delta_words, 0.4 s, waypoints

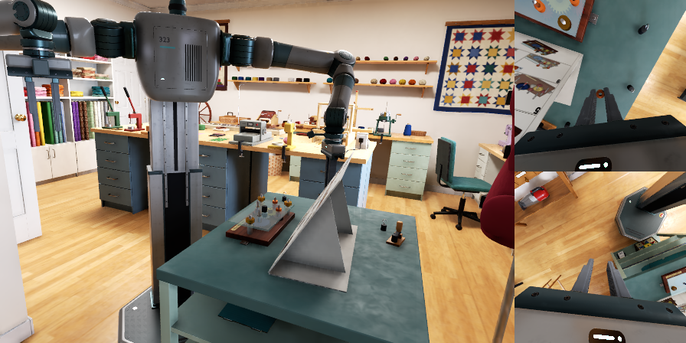R -524 104 812, 0 100 0, 84 0 55, 33. L 286 332 1166, 1 100 0, -11 0 99, 19. Base. Camera 442, 1 24 97, 100 -4 0

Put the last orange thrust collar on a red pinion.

R right 0 L left 155 up 4 near 44 tipaway 0 close 19
